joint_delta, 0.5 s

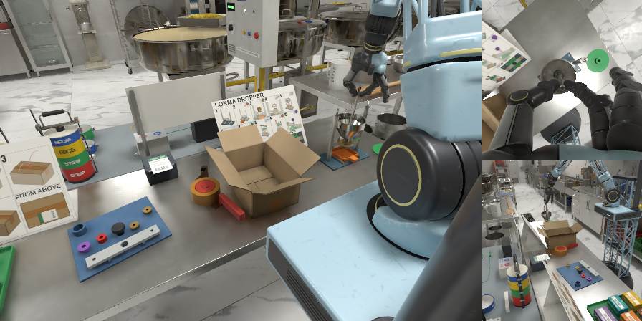R joints 23 27 -22 109 22 28 71, 594 -453 1106, 25 -21 -95, -63 -77 0, 4, tips 0 -15 175, 30 95 176, 0 12 178, -30 94 177. Torso joints 588. Camera -86 406 1470, 74 -37 -56, -46 -89 -3

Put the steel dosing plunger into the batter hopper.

R501506505503505490498496t500510495i500501500m500484493r500501500
